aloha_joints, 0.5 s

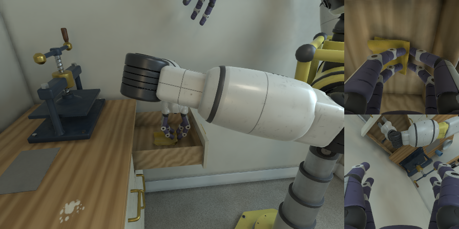R joints 159 10 -122 81 -27 60 136, 654 87 1360, 39 42 -82, -20 91 37, 202, tips 29 -117 235, 29 116 235, -29 116 235, -29 -116 235. L joints 103 30 -113 102 -85 71 -66, 695 179 714, 6 0 -100, -71 -70 -5, 10, tips 30 36 234, 29 1 231, -29 -7 231, -29 36 234. Torso joints 483. Camera 82 948 1350, 56 -69 -46, -78 -62 -1
[1.804, 0.523, -1.967, 1.772, -1.492, 1.241, -1.154, 0.05, 0.030, 0.036, 0.234, 0.029, 0.001, 0.231, -0.029, -0.007, 0.231, -0.029, 0.036, 0.234, 2.769, 0.178, -2.138, 1.413, -0.479, 1.051, 2.380, 1.00, 0.029, -0.117, 0.235, 0.029, 0.116, 0.235, -0.029, 0.116, 0.235, -0.029, -0.116, 0.235, 0.483]

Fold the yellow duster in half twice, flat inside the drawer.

[1.766, 0.548, -1.926, 1.709, -1.385, 1.246, -1.258, 0.05, 0.030, 0.036, 0.234, 0.029, 0.001, 0.230, -0.029, -0.007, 0.231, -0.029, 0.035, 0.235, 2.769, 0.178, -2.138, 1.413, -0.479, 1.052, 2.379, 1.00, 0.029, -0.117, 0.235, 0.029, 0.116, 0.235, -0.029, 0.116, 0.235, -0.029, -0.116, 0.235, 0.483]
